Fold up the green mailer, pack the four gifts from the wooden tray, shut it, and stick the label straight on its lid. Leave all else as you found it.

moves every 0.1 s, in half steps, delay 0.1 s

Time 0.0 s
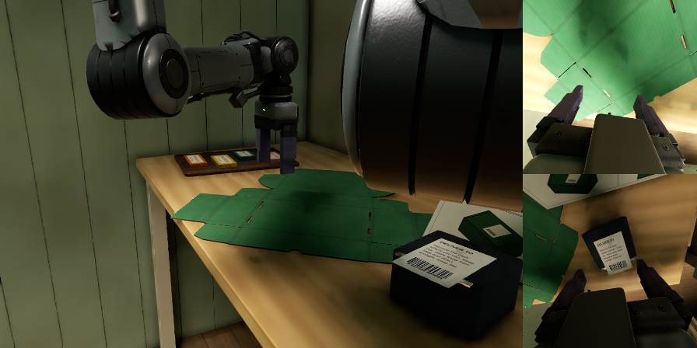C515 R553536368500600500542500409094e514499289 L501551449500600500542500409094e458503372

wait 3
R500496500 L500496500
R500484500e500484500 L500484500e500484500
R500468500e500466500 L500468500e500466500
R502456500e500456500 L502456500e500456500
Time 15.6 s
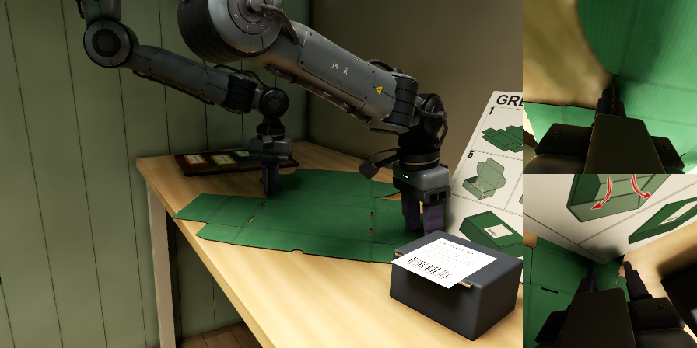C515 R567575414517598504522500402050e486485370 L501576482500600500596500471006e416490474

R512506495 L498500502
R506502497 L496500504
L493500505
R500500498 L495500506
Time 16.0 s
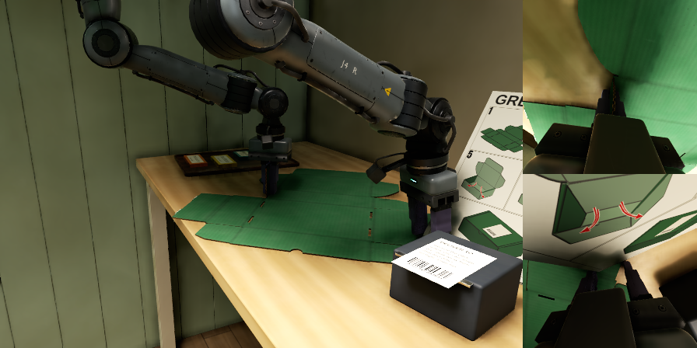C515 R569575414517599504522500403050e488485371 L500576482500600500596500471006e415490474

R502500496 L493500507
R504500496 L493500507
hold
hold
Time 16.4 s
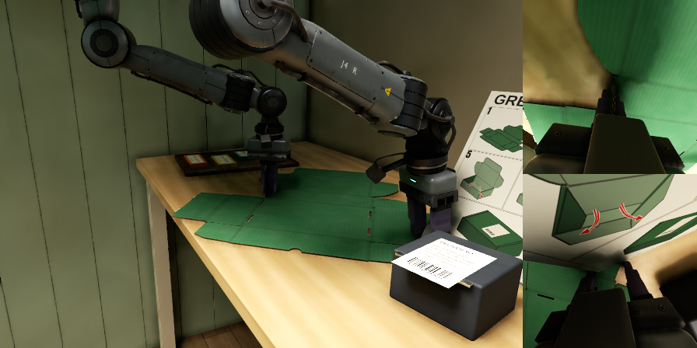C515 R569576414516599504523500403051e488485371 L500575483501600499596499470006e415490474

R507500495 L491502507
hold
L489502509
R507500493
hold
L487504509
hold
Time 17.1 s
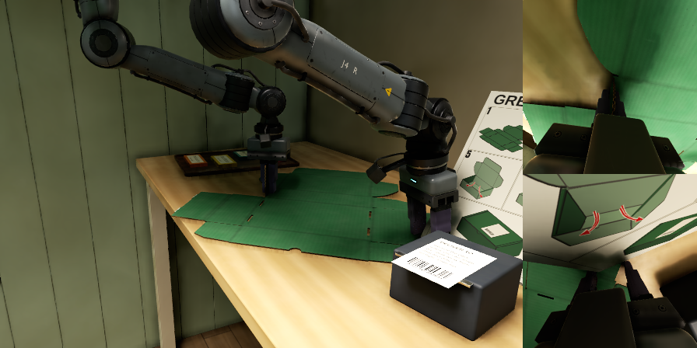C515 R569576414516599504524500403051e488485371 L500575483502600499595498470006e414490473

hold
R509500491
L489502511
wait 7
L487504511
hold
hold
hold
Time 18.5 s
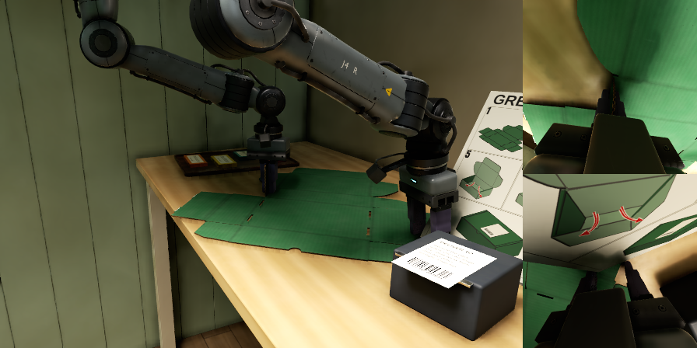C515 R569576414516599505524501403052e488485371 L500575483502600499595498470006e414490473

hold
hold
hold
hold
hold
hold
hold
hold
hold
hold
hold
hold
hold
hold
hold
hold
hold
L487504511
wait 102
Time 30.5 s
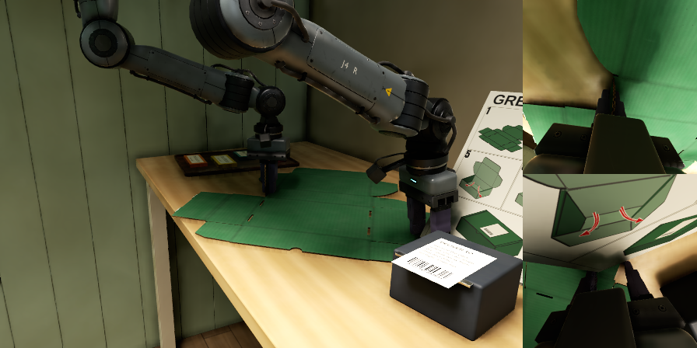C515 R569576414516599505524501403052e488485371 L500575483502600499596498471006e414490473

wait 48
L485504511
hold
hold
hold
hold
hold
hold
hold
hold
hold
R509500491 L487504511
R507500493 L487504509
R507500495
R505500494 L489502507
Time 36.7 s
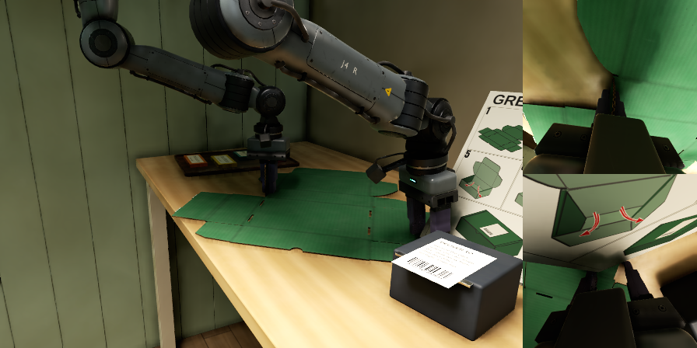C515 R569576414516599505524501403051e488485371 L500575483502600499596498471006e414490473

R504500496
R504500496 L493502505
R504500498 L494502503
R502500498
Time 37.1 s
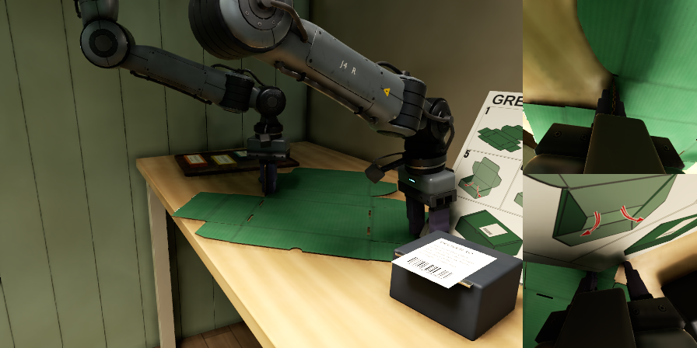C515 R569576414516599504523500403051e488485371 L500575483501600499596499471006e414490474

L496502504502502502500
hold
hold
hold
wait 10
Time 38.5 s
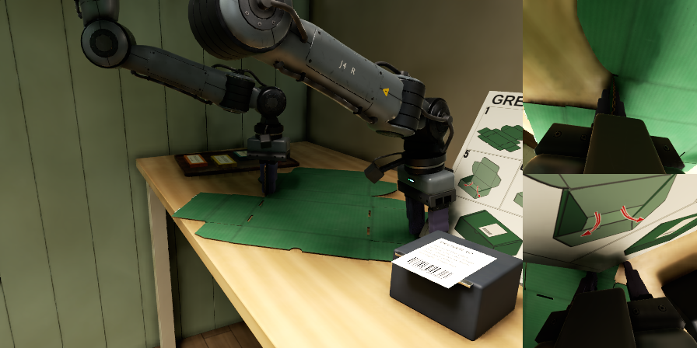C515 R569576415517599504523500403051e487485371 L500575483501600500596499471006e414490474

hold
hold
hold
hold
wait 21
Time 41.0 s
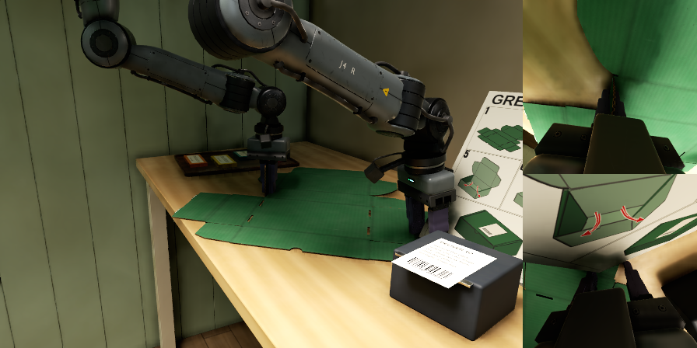C515 R569576415517599504523500403051e487485371 L500575483501600500596499471006e414490474

hold
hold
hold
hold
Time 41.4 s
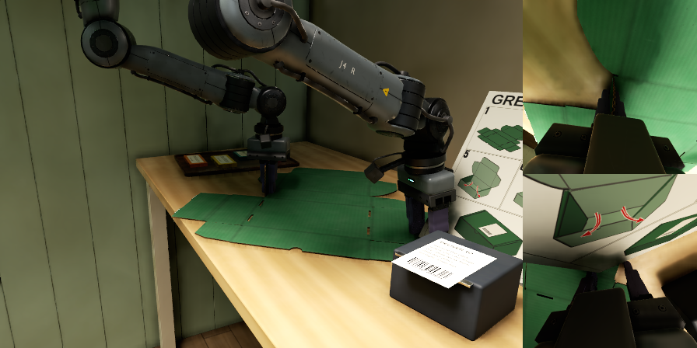C515 R569576415517599504523500403051e487485371 L500575483501600500596499471006e414490474

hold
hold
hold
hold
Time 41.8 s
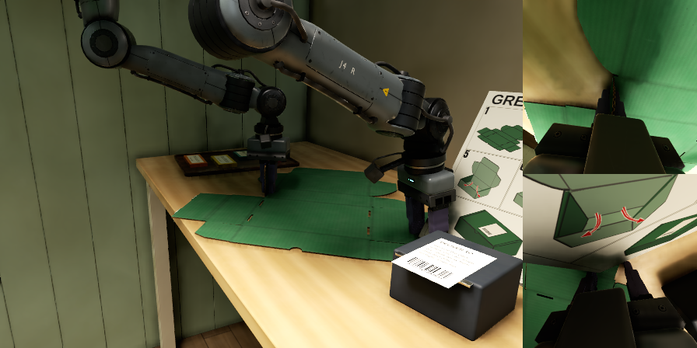C515 R569576415517599504523500403051e488485371 L500575483501600500596499471006e414490474

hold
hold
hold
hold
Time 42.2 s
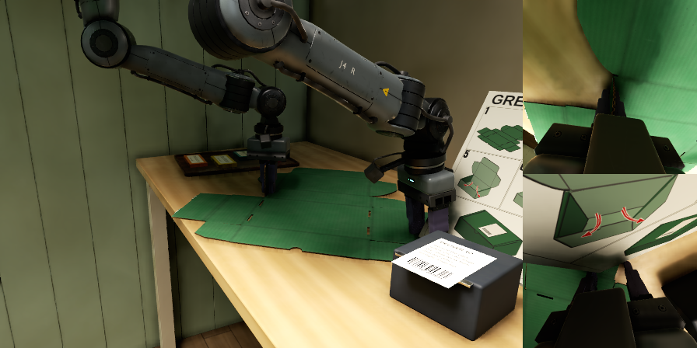C515 R569576415517599504523500403051e488485371 L500575483501600500596499471006e414490474

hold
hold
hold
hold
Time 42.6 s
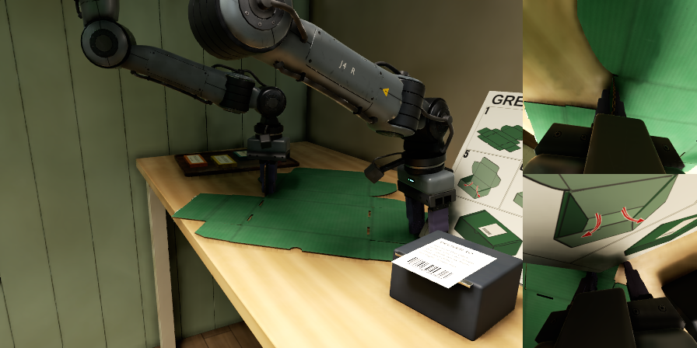C515 R569576415517599504523500403051e488485371 L500575483501600500596499471006e414490474

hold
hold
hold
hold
